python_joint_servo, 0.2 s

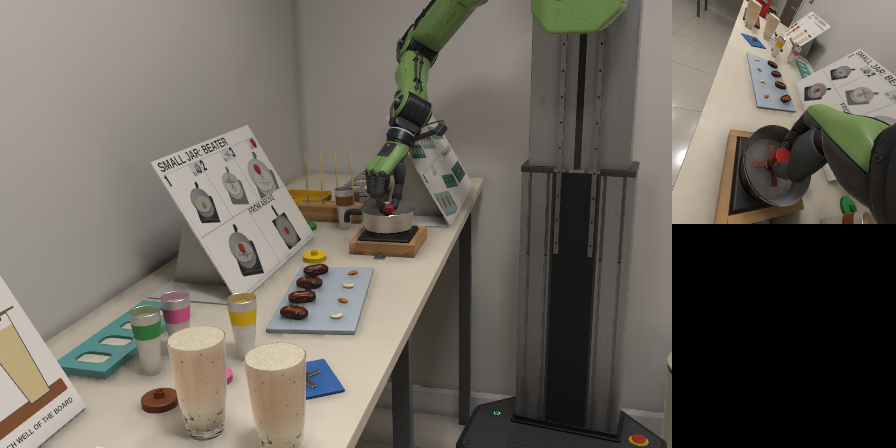R joints -41 43 119 -47 59, 282 -348 94, 0 0 -100, 93 -35 0, 11, tips 15 29 124, 15 66 125, 6 44 70, -10 41 62. Torso joints 904. Base. Camera 1714 226 510, -86 -42 -28, -43 90 -5
arm.servo_j([-0.722, 0.751, 2.073, -0.817, 1.022])
arm.gripper.move(0.011)
arm.move_thumb(0.015, 0.029, 0.124)
arm.move_index(0.015, 0.066, 0.125)
arm.move_middle(0.006, 0.044, 0.070)
arm.move_ring(-0.010, 0.041, 0.062)
torso.move(0.904)
base.move(0.000, 0.000, 0.000)

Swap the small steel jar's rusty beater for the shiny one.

arm.servo_j([-0.723, 0.752, 2.072, -0.816, 1.023])
arm.gripper.move(0.000)
arm.move_thumb(0.011, 0.047, 0.120)
arm.move_index(0.019, 0.049, 0.120)
arm.move_middle(0.006, 0.044, 0.071)
arm.move_ring(-0.010, 0.041, 0.061)
